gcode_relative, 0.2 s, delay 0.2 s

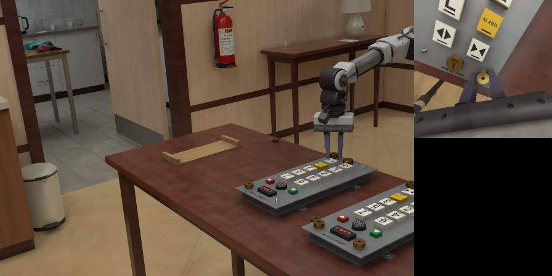R 560 -250 50, 0 1 -100, 80 -61 -1, 24. Base. Camera 1336 1007 585, -28 -91 -30, -95 32 -8

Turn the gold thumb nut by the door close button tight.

G91 G1 X0.0 Y0.0 Z0.0 A0.0 B0.0 C0.0 S38.6
